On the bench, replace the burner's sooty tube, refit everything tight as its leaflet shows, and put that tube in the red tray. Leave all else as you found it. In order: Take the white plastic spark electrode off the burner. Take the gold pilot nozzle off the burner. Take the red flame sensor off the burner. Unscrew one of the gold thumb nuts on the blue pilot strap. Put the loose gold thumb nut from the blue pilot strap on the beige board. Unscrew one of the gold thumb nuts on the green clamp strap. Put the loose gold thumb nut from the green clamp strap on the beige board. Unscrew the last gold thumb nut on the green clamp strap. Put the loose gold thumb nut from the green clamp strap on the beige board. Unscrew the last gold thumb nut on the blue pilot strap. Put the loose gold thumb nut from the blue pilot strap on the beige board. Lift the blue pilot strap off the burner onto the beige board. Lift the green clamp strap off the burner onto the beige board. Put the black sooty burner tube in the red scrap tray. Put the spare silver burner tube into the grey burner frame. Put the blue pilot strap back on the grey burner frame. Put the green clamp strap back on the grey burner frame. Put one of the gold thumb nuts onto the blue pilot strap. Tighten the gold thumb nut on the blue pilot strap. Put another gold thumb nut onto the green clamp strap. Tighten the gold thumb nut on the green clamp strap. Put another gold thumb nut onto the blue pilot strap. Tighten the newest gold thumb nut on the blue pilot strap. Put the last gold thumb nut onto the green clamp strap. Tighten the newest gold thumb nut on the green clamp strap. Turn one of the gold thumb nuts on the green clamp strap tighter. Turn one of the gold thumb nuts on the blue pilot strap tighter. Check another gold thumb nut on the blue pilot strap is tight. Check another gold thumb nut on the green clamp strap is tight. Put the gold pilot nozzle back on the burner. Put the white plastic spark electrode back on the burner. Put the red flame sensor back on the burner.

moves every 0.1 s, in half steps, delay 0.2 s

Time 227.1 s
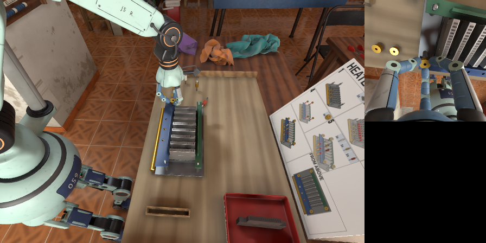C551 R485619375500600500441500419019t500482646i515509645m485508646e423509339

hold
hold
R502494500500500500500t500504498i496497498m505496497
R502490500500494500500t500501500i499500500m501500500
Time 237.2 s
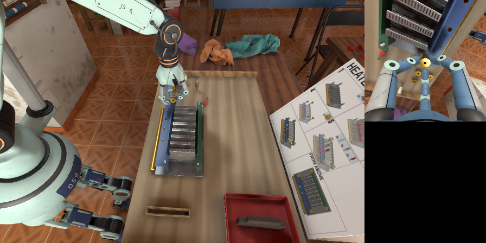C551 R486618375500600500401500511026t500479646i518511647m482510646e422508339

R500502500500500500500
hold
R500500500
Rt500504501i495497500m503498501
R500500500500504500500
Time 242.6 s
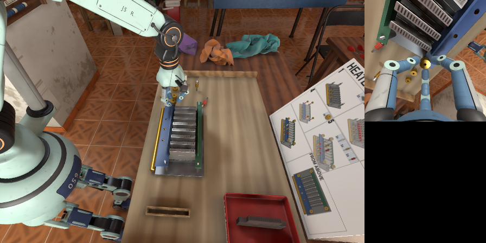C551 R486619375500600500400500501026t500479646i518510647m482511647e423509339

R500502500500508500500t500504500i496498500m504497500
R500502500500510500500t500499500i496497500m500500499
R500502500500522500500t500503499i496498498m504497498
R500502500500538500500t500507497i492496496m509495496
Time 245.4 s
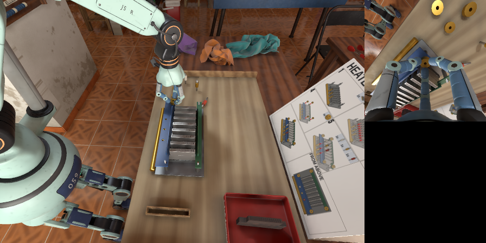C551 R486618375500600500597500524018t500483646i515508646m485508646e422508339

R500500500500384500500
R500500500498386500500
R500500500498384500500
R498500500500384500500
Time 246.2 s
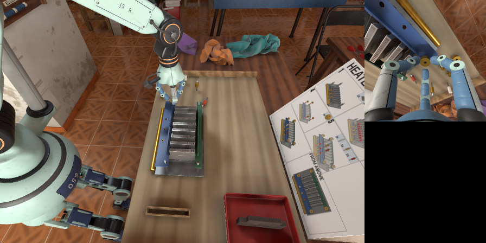C551 R486617375500600500457500590026t500479646i518510646m482511647e422508339

R500508500500476500500
R500506500
hold
hold
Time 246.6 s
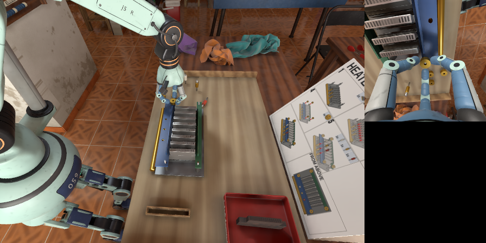C551 R486619375500600500425500566027t500478646i518510646m482511647e423509339

hold
R500500500500504500500t500504500i496498500m505497500
R500500500500506500500
R500500500500506500500t500504500
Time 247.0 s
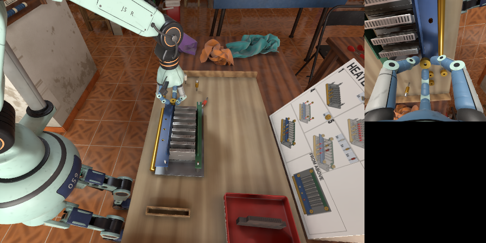C551 R486619375500600500425500566026t500478646i518510646m482510647e423509339

R500502500500510500500t500504500i500501500m500500499
R500502500500522500500t500502499i496498498m505497497
R500502500500538500500t500505497i492496496m510494495
R500500500500566500500t500508496i488494494m513492494
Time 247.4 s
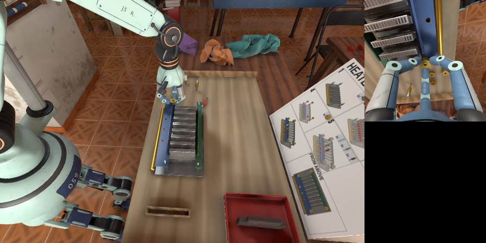C551 R486619375500600500432500574021t500482647i517509647m484510647e423509339

R500500500500592500500m512492494
R500500500500604500500t500507497
R500500500502606500500
R500500500502606500500m511492494
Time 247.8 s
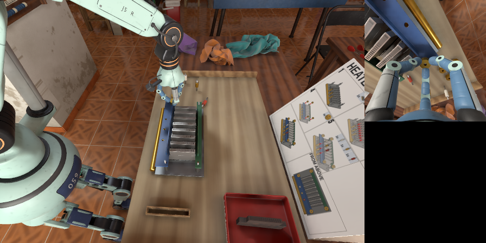C551 R486619375500600500479500598019t500483646i516508646m486509646e423509339

R500500498500606500500
R500500500500606500500
R500500500500598500500
R500500498500562500500
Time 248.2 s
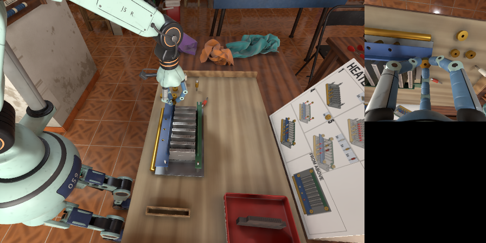C551 R486619375500600500555500583018t500483646i516508646m486509646e423509339

hold
Rt500506498i490497496m508492496
R500500500500500500500t500507497i489497495m509492495
Ri488496495m510491494
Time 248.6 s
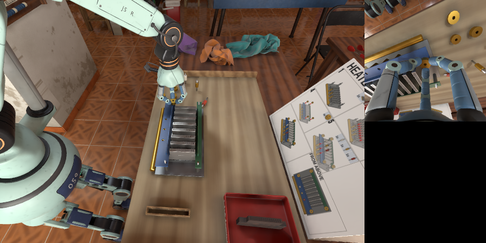C551 R486619375500600500582500557018t500483646i516508646m486509646e423509339

Rt500505498i491497497m508494496
Rt500502499i497499499m503498499
R500498498500498500500t500499500i501500500m499501500
R500484498t500497500i503501500m497502500
R499470504500498500500t500495500i504502500m496502500
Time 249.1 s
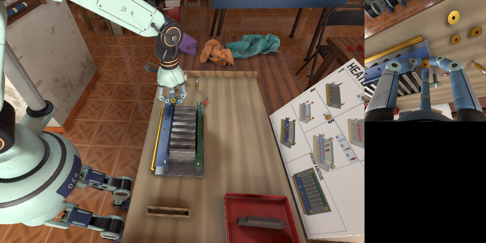C551 R486619375500600500582500558020t500482646i516509646m485509647e423509339

R501462529500476500500t500496500i503502500m495502500
R501462557500448500500
R501476588500420500500t500499500
R499492609500400500500
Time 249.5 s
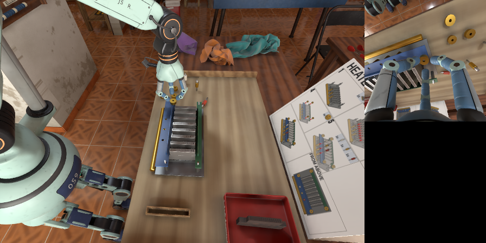C551 R486614378500600500577500564028t500478646i519510646m481511647e421508339

R500518613500392500500
R502540602500394500500i500501500
R501564574500406500500
R502578541500424500500
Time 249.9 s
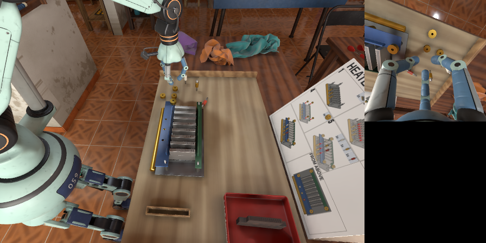C551 R486612399500600500517500598030t500477646i520511646m479512647e424513350

R502562516502456500500
R501536504502484500500
R500514500
hold
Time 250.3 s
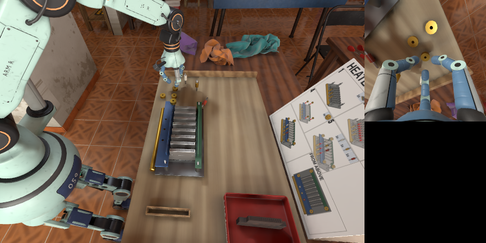C551 R486627410500600500462500592030t500477646i520512646m479512647e430523359

hold
hold
R500508498
R500518498
R500524498
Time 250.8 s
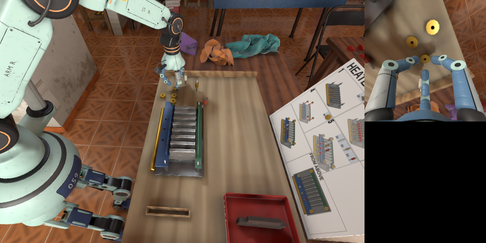C551 R486628410500600500461500592030t500477646i520512646m479512647e431523359

R500524500
R500514500
hold
hold
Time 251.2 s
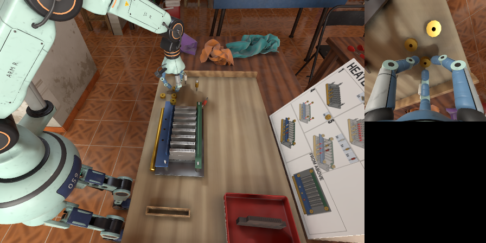C551 R486632410500600500462500592030t500477646i520512646m479512647e432525360

R500500500t500504500i496497500m505497499
hold
Rt500504500i496497500m505497500
Rt500504500i496498500m504498500
Rt500504500i496498500m499500500
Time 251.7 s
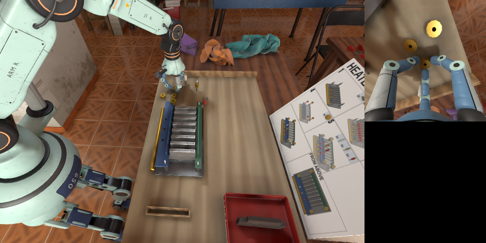C551 R486633410500600500462500592023t500480646i517510647m483510646e432525360

Rt500502499i496498498m503498498
Rt500504498i493496496m508495496
Rt500505497i493495495m509495496
Ri493496496
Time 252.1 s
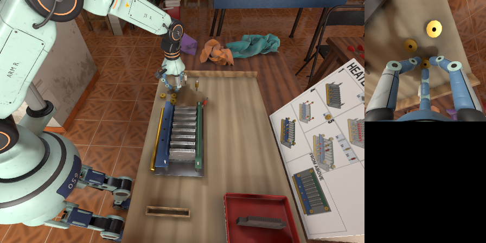C551 R486633410500600500462500592021t500482647i515509647m483509646e432525360

hold
Rm507497497
hold
hold
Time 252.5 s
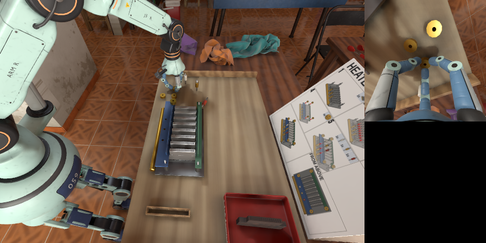C551 R486633410500600500462500592019t500482646i515509646m484509646e432525360

R500472500
R501442498500496500500
R504420491500472500500
R511412479500446500500
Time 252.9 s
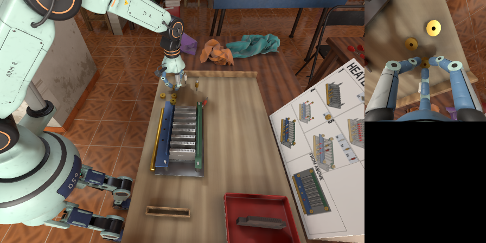C551 R486629410500600500461500592019t500482646i515509646m484509646e431524359

R529428456500432500500
R542454436498426500500t500506497i492495496m509495496
R554476417498418500500t500507497i491494496m510495495
R562492407498412500500i491494495m510494495
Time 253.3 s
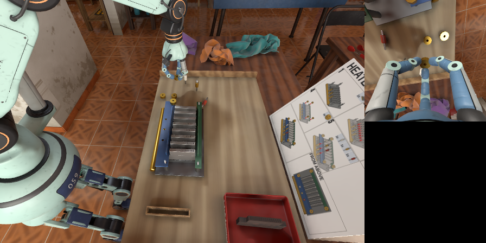C551 R490613403500600500427500569019t500482646i515509646m484509646e428517354

R563500403500412500500i490494495
R558506408500418500500
R548512427498434499500m510495495
R533520449498454499500
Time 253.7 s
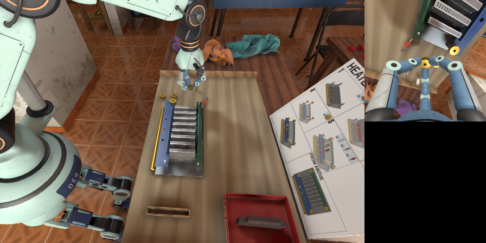C551 R505611381499600501400499504019t500482646i515508646m485508646e433518343

R517522475500476498500
R506516492500492498500
R500508498t500505498i494497497m506497497
hold
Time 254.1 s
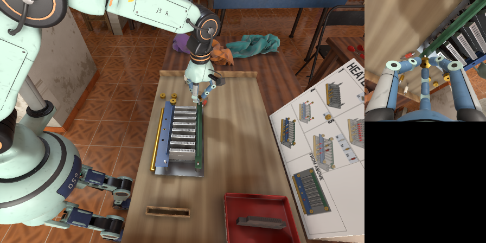C551 R510615374500600500402500482019t500482646i515508646m485509646e436520341

hold
R500500502
hold
R500502500
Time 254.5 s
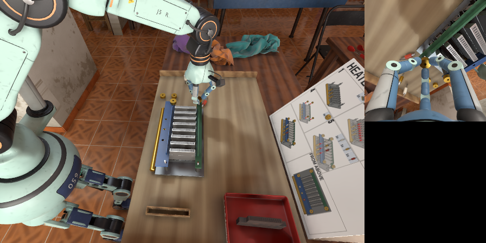C551 R510616374500600500402500482019t500482646i515508646m485509646e436520341

R502504500
R502506500
R500508500
R500510500
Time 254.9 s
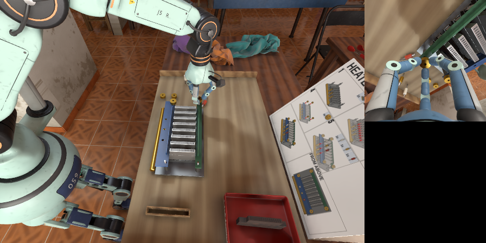C551 R510616374500600500402500482019t500482646i515508646m485509646e436520342

R500512500
R500510500
hold
hold
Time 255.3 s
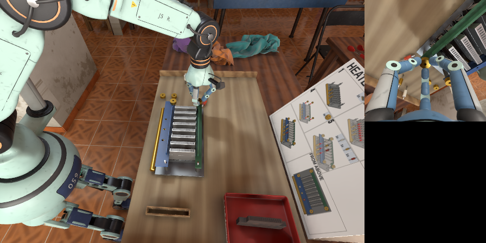C551 R510619374500600500402500482019t500482646i515508646m485509646e437521342

R500500500500546500500
R500500500500592500500
R500500500502608500500
R500500500502610500500t500507497i491496496m507495496
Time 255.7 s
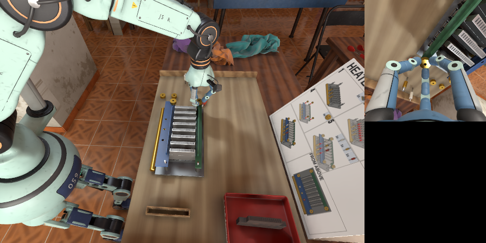C551 R510619374500600500400500506019t500482646i516508646m485509646e437521342

R500500500500610500500i490495496m508494496
R500502500500608500500t500508496i489495495
R500500500500610500500
R500500500502610501500
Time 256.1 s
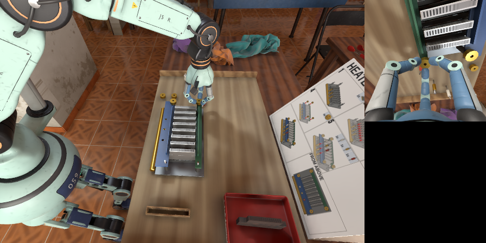C551 R510619374500600500437501578019t500482646i515508646m485509646e437521342

R500502500502608500500i490495495m509494495
R500502500500608500500
R500500500500610500500
R500500500500610500500
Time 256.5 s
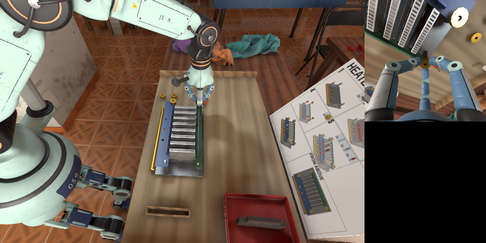C551 R510619374500600500525500597019t500482645i515508646m485509646e437522342

R500500500502610500500
R500500500502608500500
R500500500500610500500
R500502500500610500500
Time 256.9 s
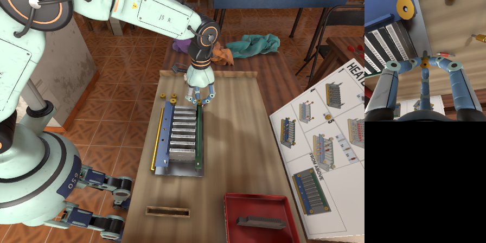C551 R510619374500600500583500555019t500482645i515508646m485508646e437522342

R500500500502610500500
R500500500502610500500
R500500500500610500500
R500500500500610500500
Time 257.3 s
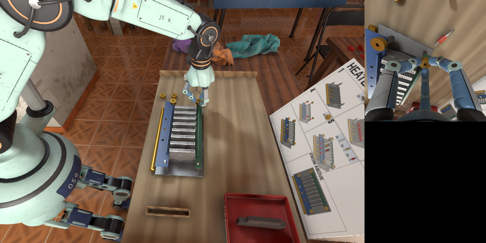C551 R510619374500600500597500475018t500482645i515508646m485508646e437522342

R500500500502608500500
R500500500502608500500
R500500500500610500500
R500500502500610500500
